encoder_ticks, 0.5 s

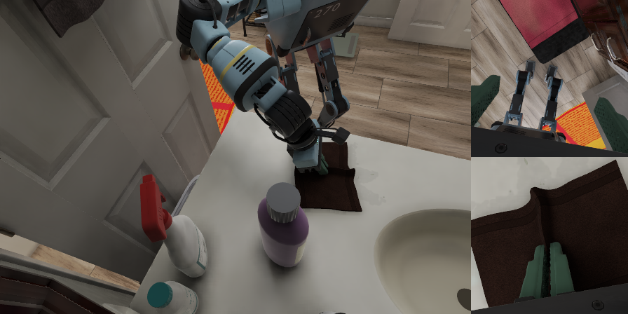R joints -35 125 48 84 126 -54 -44, 599 -361 19, 25 36 -90, 83 -56 1, 5. L joints 149 11 -80 89 121 -105 85, 400 -1 265, 0 0 -100, 0 -100 0, 110. Torso joints 393. Camera 870 -619 620, -55 10 -83, 37 92 -13
1655,3466,2596,3005,3478,1438,1549,5,3740,2177,1141,3063,3426,853,3014,110,393

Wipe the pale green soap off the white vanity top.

1620,3463,2619,2896,3519,1381,1447,6,3740,2177,1140,3063,3426,853,3013,110,393
